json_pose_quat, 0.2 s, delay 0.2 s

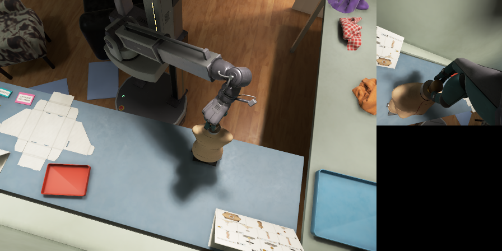R 282 667 1244, 1 1 -100, 98 -21 1, 27, tips 14 25 122, 24 67 123, 6 67 122, -8 28 68, -17 31 58. Base. Camera 635 755 2178, -29 -18 -94, -52 86 0
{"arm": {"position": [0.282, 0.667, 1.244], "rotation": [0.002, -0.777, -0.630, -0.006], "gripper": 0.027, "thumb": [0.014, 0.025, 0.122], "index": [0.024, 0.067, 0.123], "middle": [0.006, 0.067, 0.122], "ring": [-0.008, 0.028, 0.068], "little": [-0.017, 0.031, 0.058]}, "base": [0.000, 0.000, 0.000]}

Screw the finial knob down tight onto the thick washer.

{"arm": {"position": [0.283, 0.667, 1.244], "rotation": [-0.001, -0.653, -0.757, -0.002], "gripper": 0.030, "thumb": [0.014, 0.024, 0.122], "index": [0.025, 0.070, 0.123], "middle": [0.006, 0.070, 0.122], "little": [-0.016, 0.030, 0.059]}}
